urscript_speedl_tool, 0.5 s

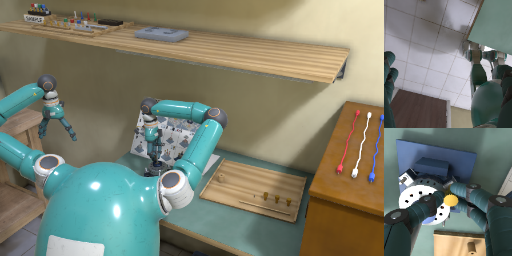R -167 836 1333, 5 100 -7, 29 5 96, 7, tips 0 -12 145, 12 11 146, -12 14 147. L -564 720 1312, 0 100 0, 98 0 -22, 126, tips 0 75 145, 12 -74 147, -12 -74 147. Camera 1815, 0 46 89, 100 0 0

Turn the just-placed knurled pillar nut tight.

speedl(in_tool([0.001, -0.001, -0.003, -0.18, 0.11, -0.01]), a=5) # right
rq_move(255) # right
set_thumb([0.000, 0.000, 0.000]) # right
set_index([0.000, -0.003, 0.000]) # right
set_middle([0.000, -0.003, 0.000]) # right
speedl(in_tool([0.000, 0.000, 0.000, 0.00, 0.00, 0.00]), a=5) # left
rq_move(0) # left
set_thumb([0.000, 0.000, 0.000]) # left
set_index([0.000, 0.000, 0.000]) # left
set_middle([0.000, 0.000, 0.000]) # left
